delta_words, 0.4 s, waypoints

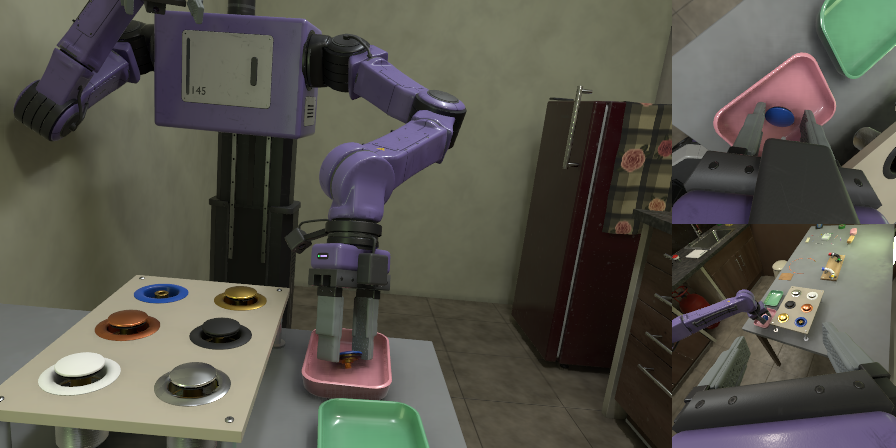R -279 -118 874, 40 50 -77, -89 0 -46, 94. L 35 289 569, 1 93 -36, -73 -24 -64, 47. Camera 316, 2 23 97, 100 -8 0

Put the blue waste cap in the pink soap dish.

R right 0 L up 8 away 1 tipaway 0 open 1
